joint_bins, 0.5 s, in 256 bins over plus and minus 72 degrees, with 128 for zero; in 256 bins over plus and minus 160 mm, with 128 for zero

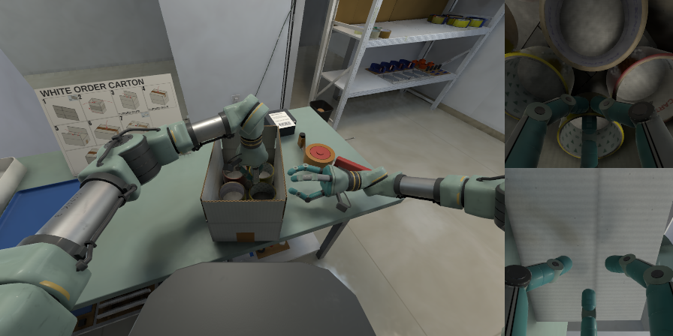R joints 75 50 -112 85 -2 68 60, 486 -123 103, 1 100 0, 50 -1 87, 44, tips 0 -30 147, 26 15 146, -26 15 147. L joints 78 10 -79 78 -143 116 103, 543 -3 53, 2 -3 -100, 26 96 -2, 7, tips 0 11 145, 8 -4 143, -12 -6 145. Torso joints 315. Base. Head 0 46. Camera 107 -2 551, 69 0 -72, 0 -100 0

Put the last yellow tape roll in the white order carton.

128 128 128 128 128 128 128 79 128 128 128 128 128 128 128 128 128 134 129 129 131 131 134 128 53 128 135 129 140 121 130 123 125 129 128 128 128 128 128 128
